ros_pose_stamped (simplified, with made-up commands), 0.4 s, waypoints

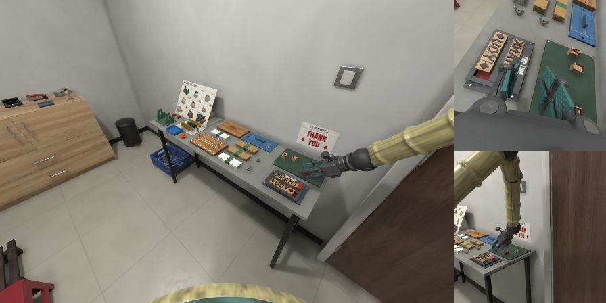R 692 -400 81, 45 55 -70, 77 -63 0, 45. Base. Camera 136 -3 641, 79 -2 -61, -2 -100 0
pose: {position: {x: 0.6920, y: -0.4004, z: 0.0807}, orientation: {x: -0.833, y: -0.396, z: -0.349, w: 0.165}}
gripper: {position: 0.0446}
base: {forward: 0.0000, left: 0.0000, turn_left: 0.000}

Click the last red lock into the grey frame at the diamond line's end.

pose: {position: {x: 0.7414, y: -0.4394, z: 0.0752}, orientation: {x: -0.813, y: -0.417, z: -0.363, w: 0.183}}
